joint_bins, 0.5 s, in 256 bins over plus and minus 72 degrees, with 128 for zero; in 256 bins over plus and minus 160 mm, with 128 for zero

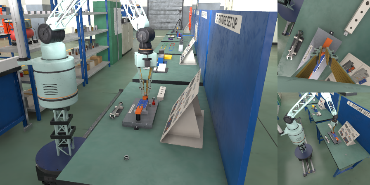R joints 119 46 105 0 28 50, -343 -664 112, 0 0 -100, 18 -98 0, 16. Torso joints 220. Base. Camera -1640 -615 586, 94 -1 -35, -1 -100 0

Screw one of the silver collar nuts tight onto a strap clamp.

128 128 128 128 128 208 13 128 128 128 128
